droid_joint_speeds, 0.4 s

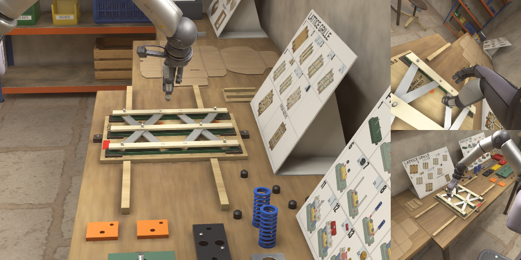R joints 134 13 4 94 37 -44 -105, 498 -99 96, -10 3 -99, 30 95 0, 45, tips 12 12 105, 20 70 106, 5 68 105, -8 34 56. Torso joints 728. Base. Camera 71 -1491 628, 31 86 -40, 94 -33 1

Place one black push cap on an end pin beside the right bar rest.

[0.04, 0.08, -0.05, 0.06, -0.03, 0.02, -0.04, 0.65, 0.000, -0.001, 0.000, 0.000, -0.018, 0.000, 0.000, -0.014, 0.000, 0.000, 0.000, 0.000, 0.000, 0.000, 0.000, 0.000]
